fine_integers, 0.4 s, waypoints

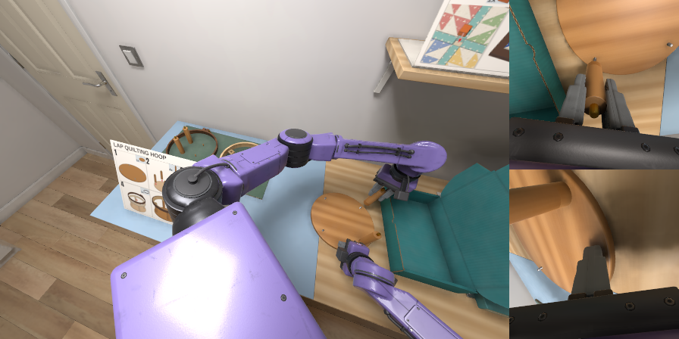R 435 16 877, 44 38 -81, -61 -54 -58, 0. L 619 79 986, 0 -1 -100, -32 95 -1, 24. Base. Head 58 54. Camera 88 63 1532, 31 51 -80, 85 -52 0
43483,1632,87703,-23291,10549,-3385,0,61885,7883,98603,-5127,30979,-127,2395,0,0,0,10182,9352

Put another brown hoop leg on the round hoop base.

43491,1571,87298,-23350,10603,-3349,22,61959,8010,94812,-5114,30965,-2,1413,-1,2,-1,10169,9349
